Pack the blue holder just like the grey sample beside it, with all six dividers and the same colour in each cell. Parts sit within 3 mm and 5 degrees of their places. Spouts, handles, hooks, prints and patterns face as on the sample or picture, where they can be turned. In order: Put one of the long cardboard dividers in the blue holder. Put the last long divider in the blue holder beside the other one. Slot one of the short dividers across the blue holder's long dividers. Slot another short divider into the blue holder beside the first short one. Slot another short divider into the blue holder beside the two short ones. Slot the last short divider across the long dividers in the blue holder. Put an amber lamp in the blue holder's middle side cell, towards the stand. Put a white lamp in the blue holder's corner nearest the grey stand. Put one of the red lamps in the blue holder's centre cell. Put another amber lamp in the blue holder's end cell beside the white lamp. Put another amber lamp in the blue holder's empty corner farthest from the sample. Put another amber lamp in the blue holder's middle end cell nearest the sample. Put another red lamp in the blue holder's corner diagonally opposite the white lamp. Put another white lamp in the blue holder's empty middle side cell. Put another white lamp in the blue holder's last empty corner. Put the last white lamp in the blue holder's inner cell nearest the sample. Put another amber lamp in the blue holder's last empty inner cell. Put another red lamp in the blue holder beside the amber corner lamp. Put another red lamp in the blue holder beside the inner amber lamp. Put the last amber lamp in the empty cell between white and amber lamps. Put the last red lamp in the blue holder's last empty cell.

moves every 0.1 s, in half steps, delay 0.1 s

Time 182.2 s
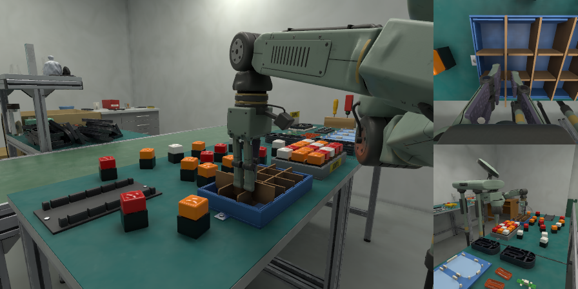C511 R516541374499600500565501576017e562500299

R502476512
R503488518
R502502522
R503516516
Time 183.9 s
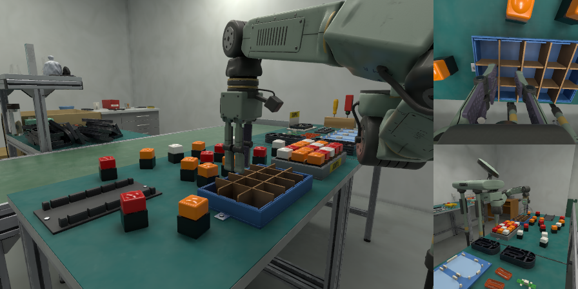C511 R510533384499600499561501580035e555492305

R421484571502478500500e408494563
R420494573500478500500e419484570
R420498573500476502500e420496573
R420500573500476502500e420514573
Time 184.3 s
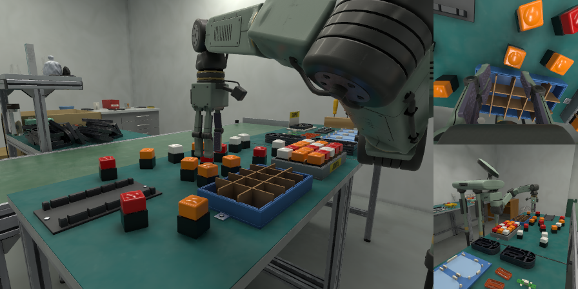C511 R494530399500600499547501588052e536487319

R416502574502476502500e427510578
R418502576500476502500e442496582
R420502573500478502500e449492587
R418502574500478502500e453496590
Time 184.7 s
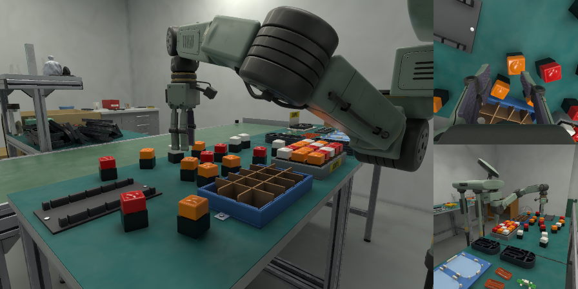C511 R477530415500600500531500595052e521488336

R418502574500476502500e458500591
R418504574500476502500e461504597
R420508573500476502500e465510600
R421510571500478502500e472514603
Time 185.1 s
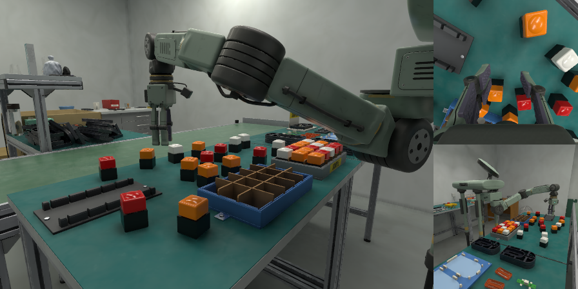C511 R460530431501600500515500599052e511488356

R427516566500480502500e479518599
R433522559501482504500
R456526538501488504500
R479524518500494502500
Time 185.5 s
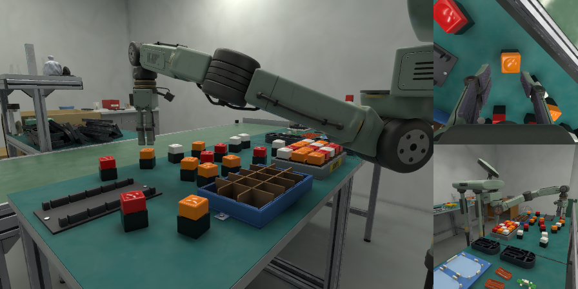C511 R445534444501600500501500600052e506492379

R491516504
R496508501
hold
hold
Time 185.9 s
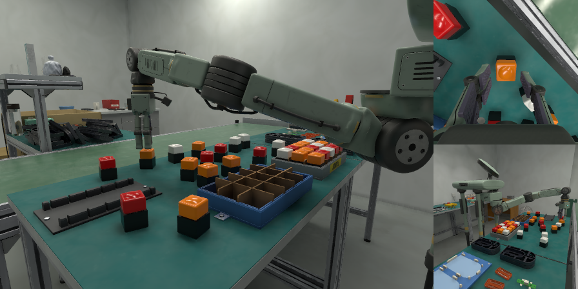C511 R444537445501600500499500600052e505494382

R500510500
R500522502500502502490
R500526500
R500520500
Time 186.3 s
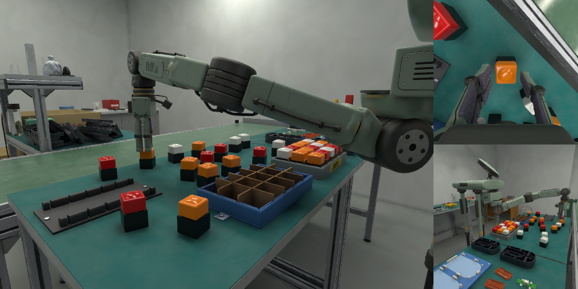C511 R444540446500600500500500600049e505495381

R500512500
hold
hold
R500500500500500500460
R500500500500500500460
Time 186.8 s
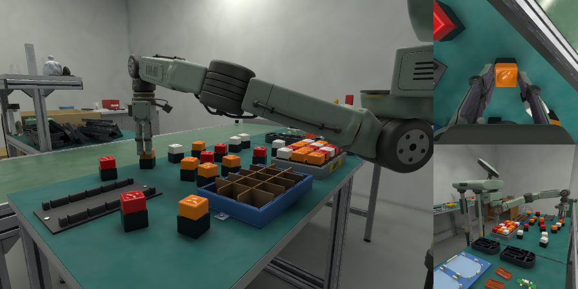C511 R444542446499600500500500600042e504497380

R500500500500500500460
R500500500500500500490
R500500500500500500490
R500500500500500500490
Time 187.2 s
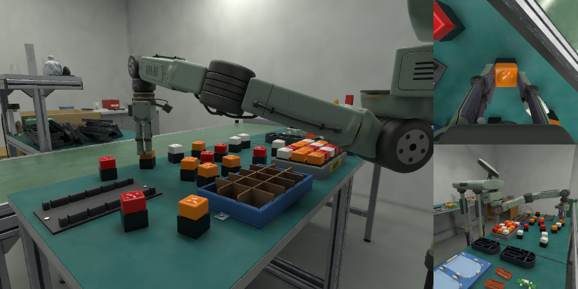C511 R444542446499600500500500600038e504497380

hold
hold
R502486498
R504470497
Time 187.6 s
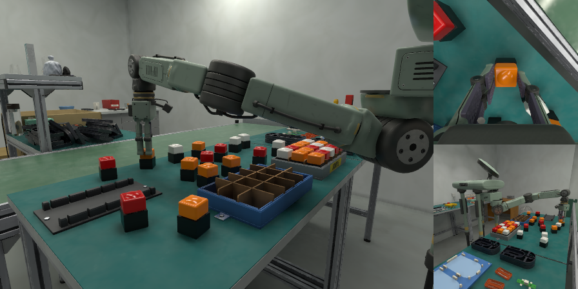C511 R444542446499600500500500600038e504497380

R515442491500504500500e511468496
R529424482500508500500e517456481
R550422464500514500500e521454449
R571434453500520498500e525460424
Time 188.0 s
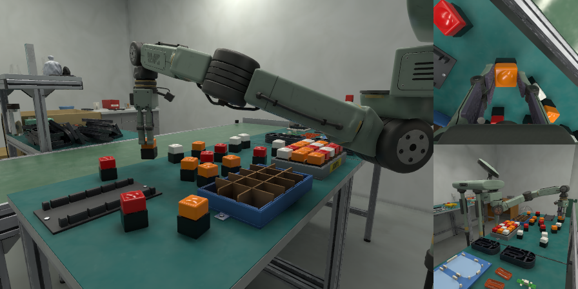C511 R447531444499600500503500600038e507491378

R585450442500524498500e530466407
R593468439500526498500e535476400
R596484438500528498500e537488400
R595492438500528498500e536496406
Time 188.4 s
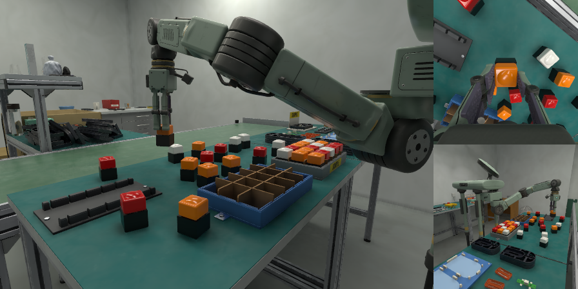C511 R464520432498600500519500598038e513483359

R596496436500528498500e540502407
R596500436499528496500
R600502435499528496500
R598504436500528498500
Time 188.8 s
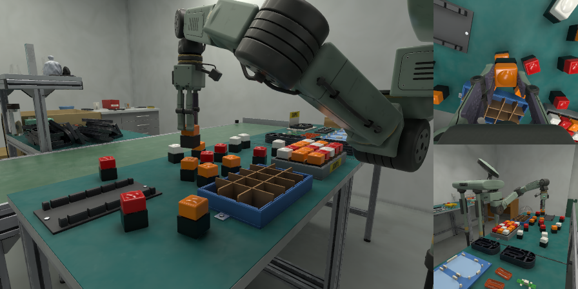C511 R484519419498600501538500592038e521483340

R598508436500528498500
R595514438500528498500
R585526444500524498500e543536435
R574534450500522498500e547528443
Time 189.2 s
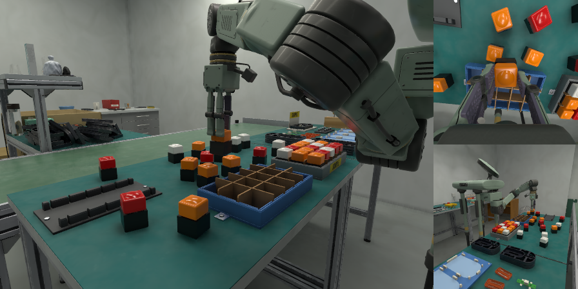C511 R504520406498600501556500583038e530490323

R547536469499514496500e532520462
R522532486e515514481
R506520497e501512494
R500508500500500500500e500506498
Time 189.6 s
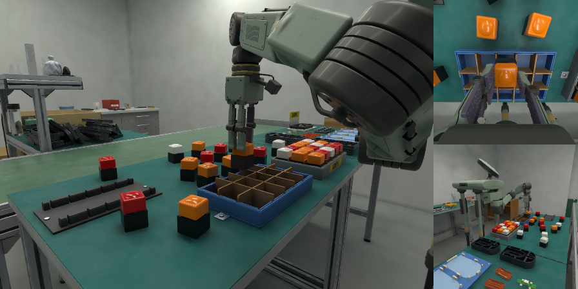C511 R515527398499600501565500576038e537494315

hold
hold
R500502500
R500506500
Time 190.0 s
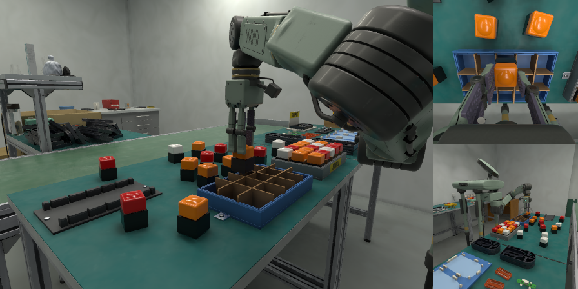C511 R515528398499600501565500576038e537495314

R500522500
R500536500e511498492
R500542500500502500500e519486493
R500540500e515490493
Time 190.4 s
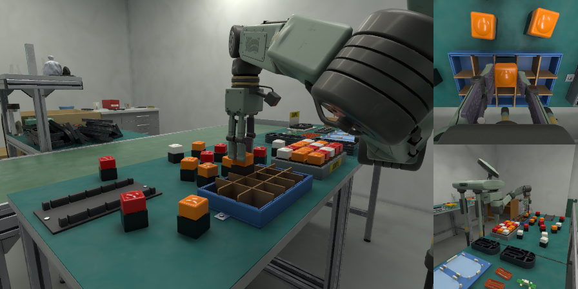C511 R515534398499600501565500576038e538496314

R500532500500500500500
R500520500500500500510
R500510500500500500509
hold
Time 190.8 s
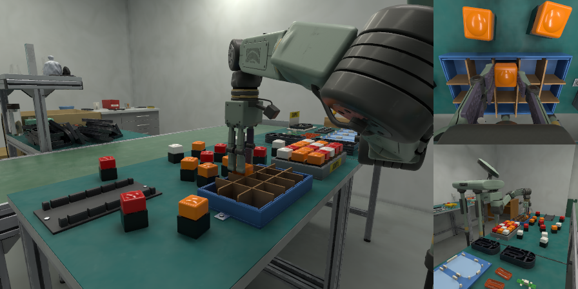C511 R515540398500600500565500576041e539495312

hold
hold
hold
R500488500500500500505
R500474502
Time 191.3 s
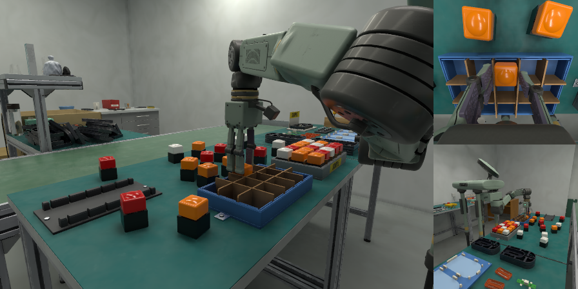C511 R515540398500600500565500576047e539495312

R492454512
R478446524500502500500
R458462550500504500500e461466552
R442486572500506500500e443472569
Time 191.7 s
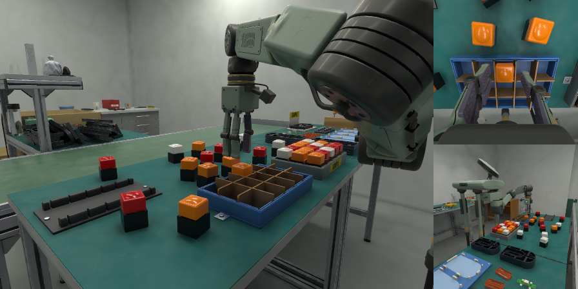C511 R512530402500600501566500575052e537492316

R434498585500508500500e433480581
R434500583500508500500e438488582
R432502583500506502500e444492583
R432502583500506502500e448496585
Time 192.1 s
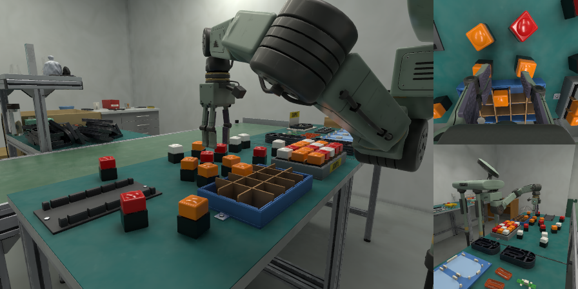C511 R498530419501600500570500572052e524487332

R434502583500508502500e453500586
R434502583500508502500e457504589
R432502583500506502500e464506592
R430504586502506502500e466508595
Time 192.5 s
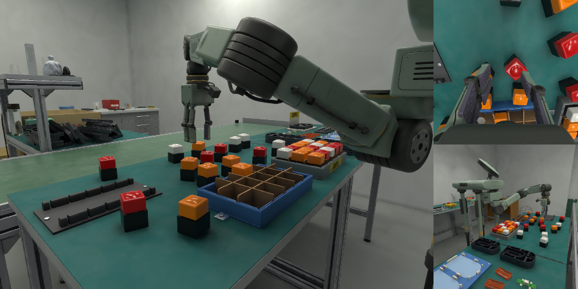C511 R484530437501600499573500568052e514487351

R432508583502508502500e472512594
R434512583501508504500e477516598
R439518576501506504500e482518593
R447522565500506502500e488520579
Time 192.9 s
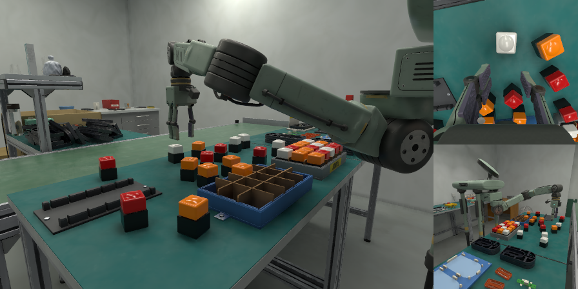C511 R470531455501600500577500564052e508489372

R465526541
R482526522
R493518505
hold
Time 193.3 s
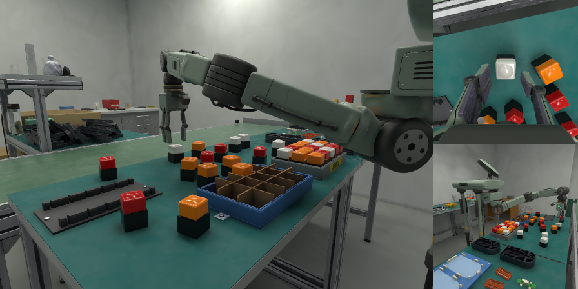C511 R464536462501600500578500562052e506493385

R500502500
hold
hold
R500510500
R500522502500500502490
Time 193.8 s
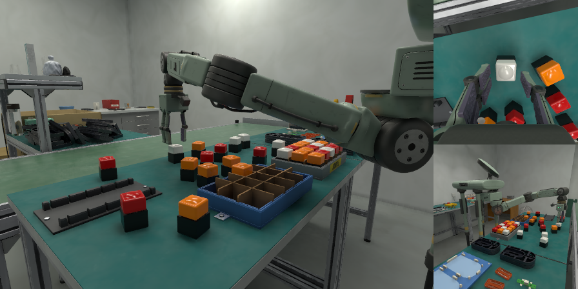C511 R464537462500600500578500562052e505493384

R500526502
R500522500
R500512498
hold
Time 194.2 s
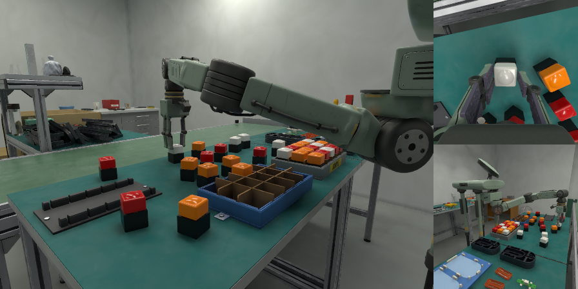C511 R464542463499600500578501562042e505496383

R500500500
R500500500500500500460
R500500500500500500460
R500500500500500500460
hold
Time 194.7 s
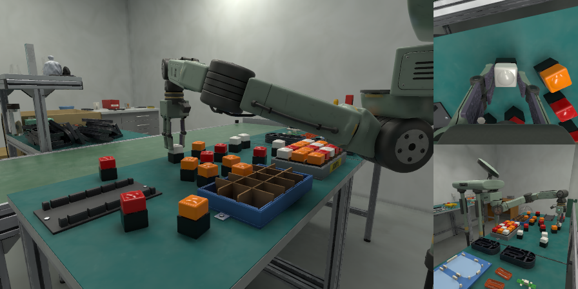C511 R464542463499600500578501562038e505496383

hold
hold
hold
hold
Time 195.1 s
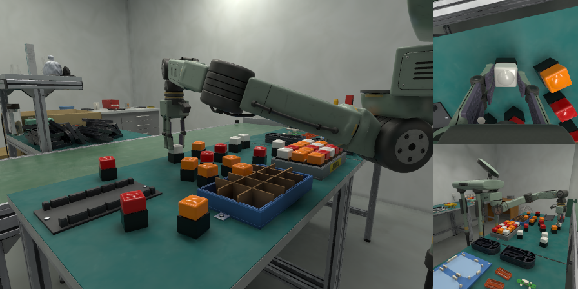C511 R464542463499600500578501562038e505496383

R500488500
R502472498
R506448487500498500500e511470494
R511430474e515460483
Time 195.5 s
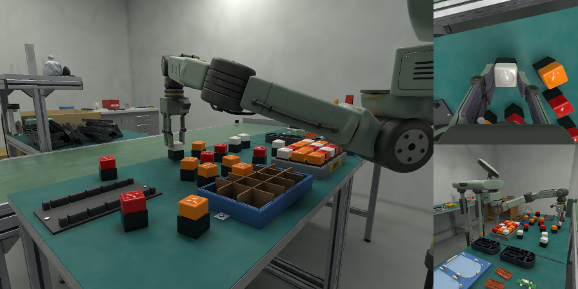C511 R464538462500600500578500562038e505495383

R522424451500496500500e517460458
R531432433500496498500e519464438
R536448416500494498500e522470417
R540464407500494498500e526478406
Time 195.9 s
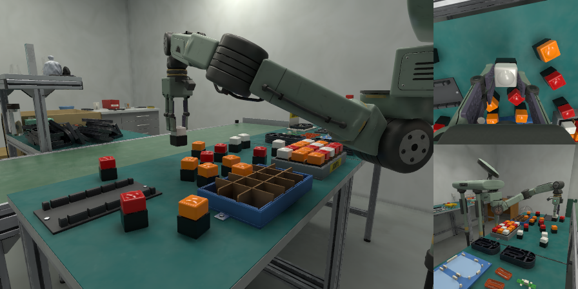C511 R469523451499600501576500565038e508487375

R543478401500494498500e529486399
R543488403500494498500e533492403
R543496401500494498500e537496404
R543500399500494498500e542502405
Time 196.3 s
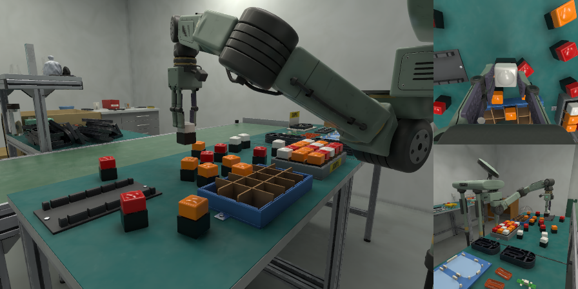C511 R478519430499600501573500568038e515483354

R543502399500492498500e540518405
R543502399500492498500e541526411
R545504398500494498500e549524414
R543506401500494498500e558520416
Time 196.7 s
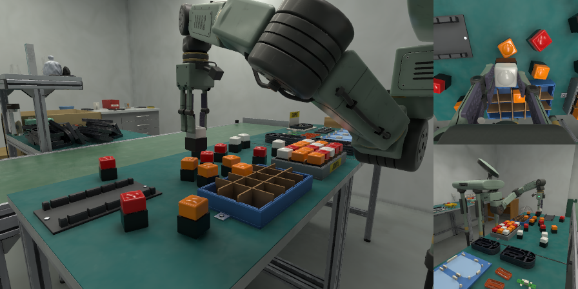C511 R487519409499600501570500572038e524486334

R543510401498492498500e563524420
R543516401498492498500e564530425
R537526412500494498500e569524433
R530534428500496498500e567518443
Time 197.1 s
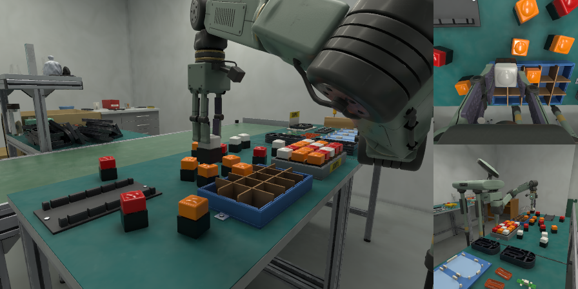C511 R496521389499600500566500575038e537491316

R520534454e542518464
R509528482e515516483
R501518496
hold
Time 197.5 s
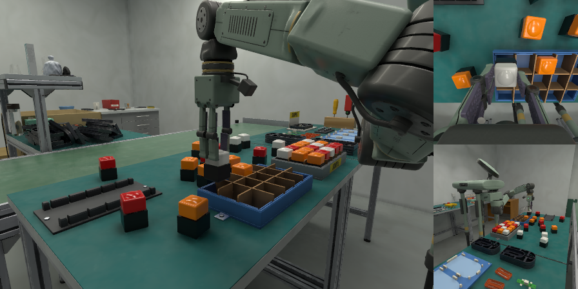C511 R500528381500600500565500576038e546495308

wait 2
R500502500
R502508498
R502524498e515494493
R500538500e521484494
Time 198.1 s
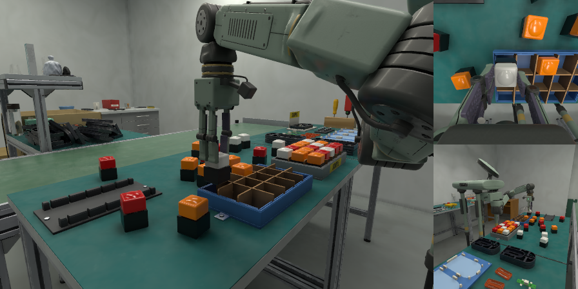C511 R500529380500600500565500576038e547495308

R500542500e515494493
R500538500e506510491
R500532500e501514494
R500522500500500500510
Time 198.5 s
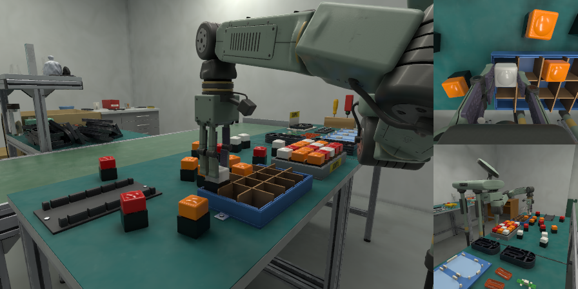C511 R500537380500600500565500576038e549495306

R500510500500500500509
hold
hold
hold
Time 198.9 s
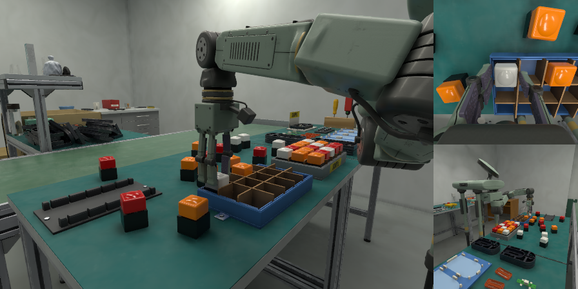C511 R500540380500600500565500576047e549496306

hold
R500486500500500500505
R496470503
R485446509
R468430516500502500500e477464529
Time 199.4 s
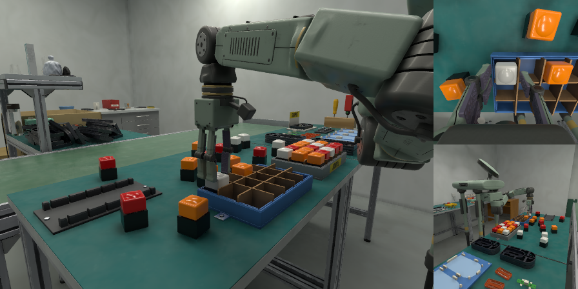C511 R499537380499600500565500576052e549495307

R440444529500506500500e455464545
R414470544500510500500e433476559
R401490550500510500500
R397498551500510500500
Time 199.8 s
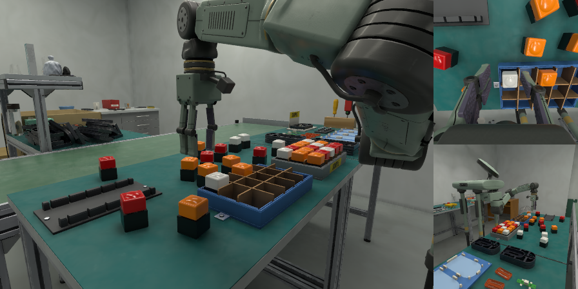C511 R488526386500600501568500573052e540488316

R397502551498510502500e428502574
R396504553498512502500e431502582
R397502551500512502500e438504584
R395502551500510502500e443508590
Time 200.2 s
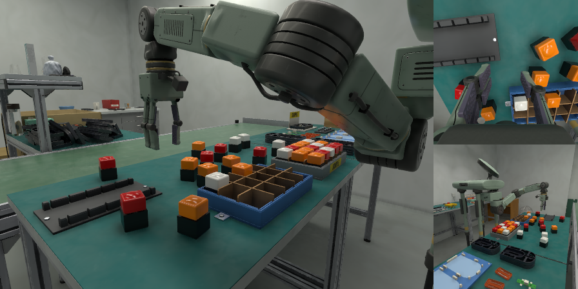C511 R466525397501600500574499568052e523489332

R397506551499510504500e444510597
R398508553499510504500e448512607
R395514551501510504500e452516618
R397520549500512502500e459520635
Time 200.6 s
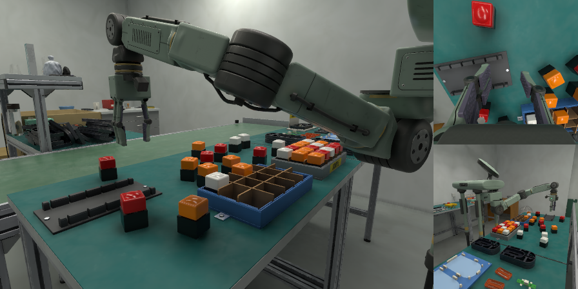C511 R445526408501600500579499562052e511491353

R414530542498510502500e474522627
R427536536499508504500
R447538524
R472538513
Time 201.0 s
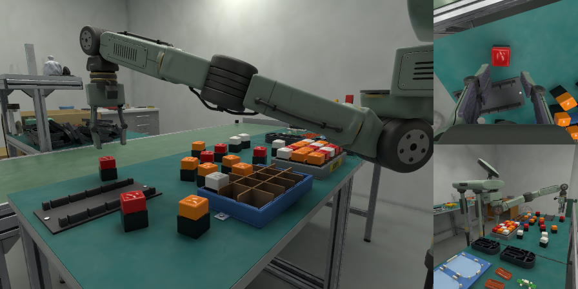C511 R426531417501600501583498556052e505495382

R487528504
hold
R498504500
R500502500
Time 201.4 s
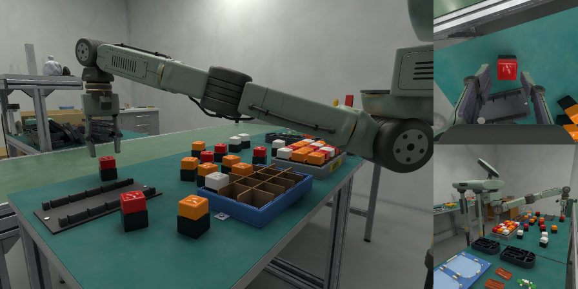C511 R423536419500600501583500556052e504498387

hold
hold
R502502502500504500500
R505506503498506498500
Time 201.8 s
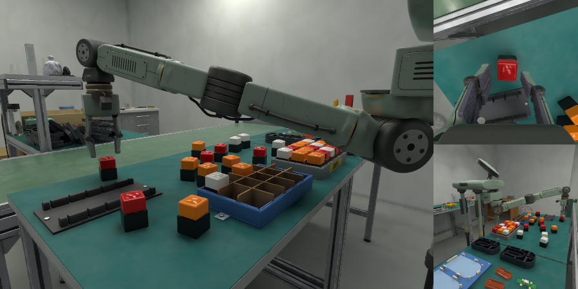C511 R423536419500600500583500556052e504498387

R503516504
R500524502500500500490
R500524498
R500518498
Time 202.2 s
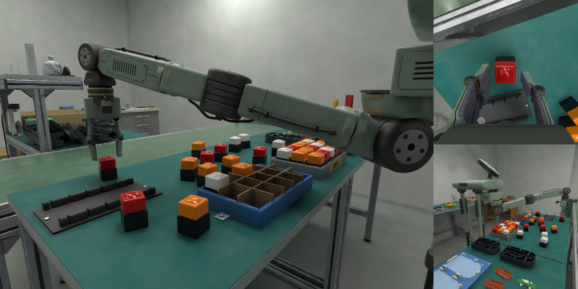C511 R423539420500600500584500554051e503500385

hold
hold
R500500500500500500460
R500500500500500500460
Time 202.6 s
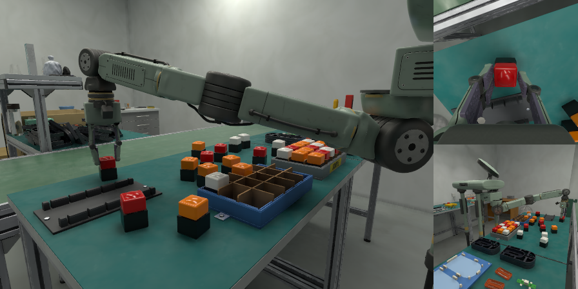C511 R423542420500600500584500554042e503501383

R500500500500500500461
hold
hold
hold
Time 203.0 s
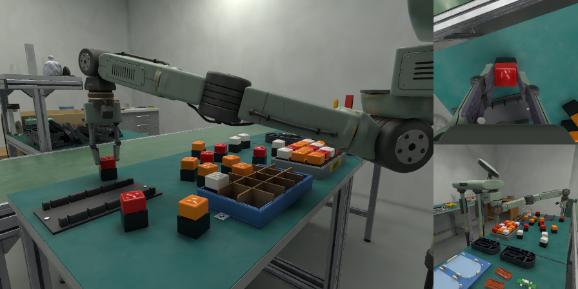C511 R423542420500600500584500554038e503501383

hold
hold
R500496500
R500484500e500482502
R500466500e500464502
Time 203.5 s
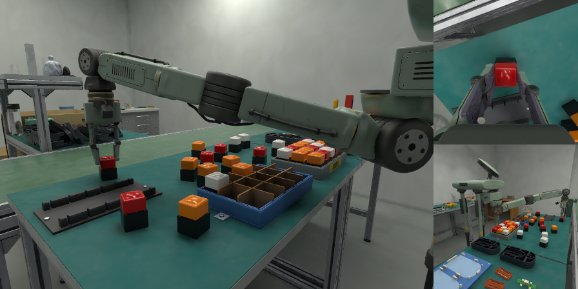C511 R423541420500600500584500554038e503501383

R500450500e501454504
R500446500e501452506
R500452500e501454504
R500458500e500458502
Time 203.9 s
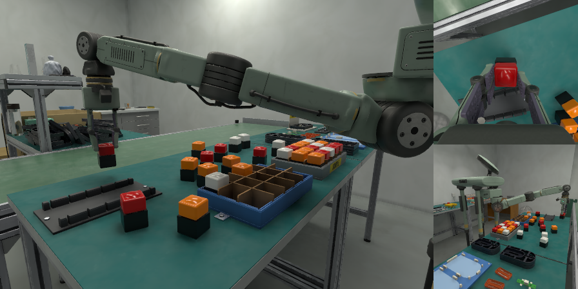C511 R423531419500600500584500554038e503492384

R500460500e500460500
R500466500e500464498
R500478500e499472492
R500494500e497488492
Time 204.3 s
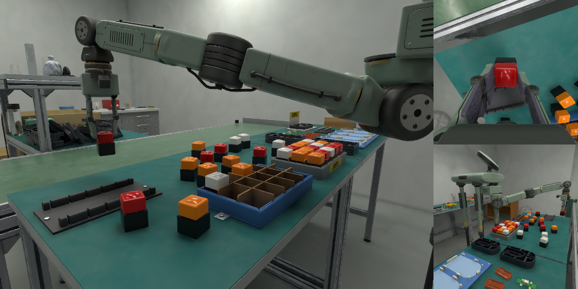C511 R423523420500600500584500554038e503484384

hold
hold
hold
hold
B496497500
